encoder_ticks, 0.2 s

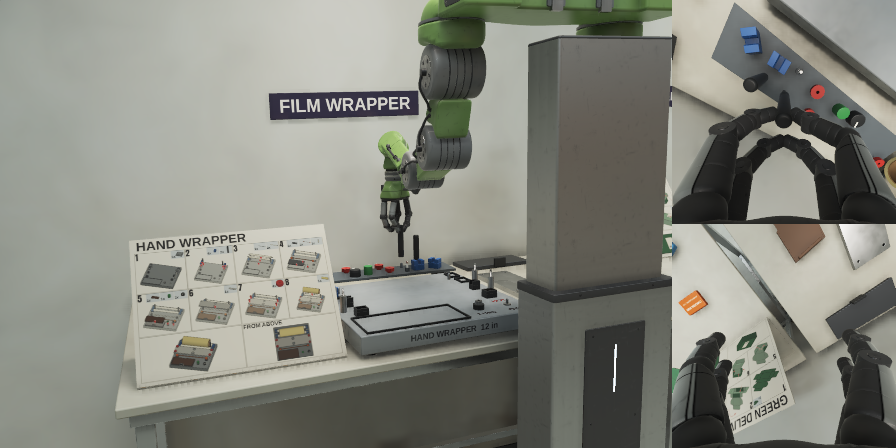R joints 35 18 71 29 108 162 17, 498 -491 314, 0 0 -100, 56 83 0, 126, tips 18 -74 147, 18 74 147, -18 74 147, -18 -74 147. L joints -9 21 37 49 129 136 78, 601 112 173, 0 0 -100, -51 86 0, 10, tips 18 13 145, 18 -14 145, -18 -4 146, -18 5 146. Torso joints 839. Base. Camera -983 779 462, 95 -28 -15, -29 -96 -4
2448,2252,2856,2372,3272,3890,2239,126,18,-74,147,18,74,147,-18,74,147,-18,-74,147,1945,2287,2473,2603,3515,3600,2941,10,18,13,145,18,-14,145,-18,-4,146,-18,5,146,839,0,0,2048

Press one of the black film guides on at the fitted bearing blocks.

2448,2252,2857,2372,3272,3890,2239,126,18,-74,147,18,74,147,-18,74,147,-18,-74,147,1946,2286,2492,2597,3498,3624,2923,0,18,-20,124,18,32,111,-18,41,104,-18,-40,105,839,0,0,2048
